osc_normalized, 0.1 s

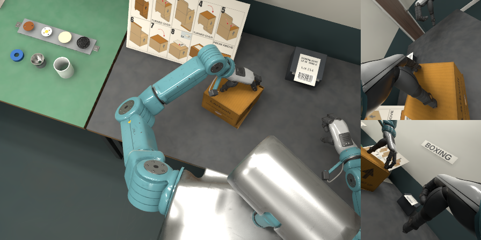R 450 -180 980, 56 32 -77, 66 38 64, 34, tips 15 -17 121, 19 31 88, 5 33 87. L 487 109 962, 1 -1 -100, -39 92 -1, 96, tips 15 9 124, 21 -103 125, 4 -102 125. Base. Camera -48 136 2102, 30 10 -95, 32 -95 0

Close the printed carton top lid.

[0.000, 0.000, 0.000, 0.000, 0.000, 0.000, 0.29, 0.000, 0.000, 0.000, 0.000, 0.000, 0.000, 0.000, 0.000, 0.000, 0.007, -0.025, 0.000, 0.001, 0.000, 0.085, -0.99, 0.000, 0.000, 0.000, 0.000, 0.000, 0.000, 0.000, 0.000, 0.000, 0.000, 0.000, 0.000]
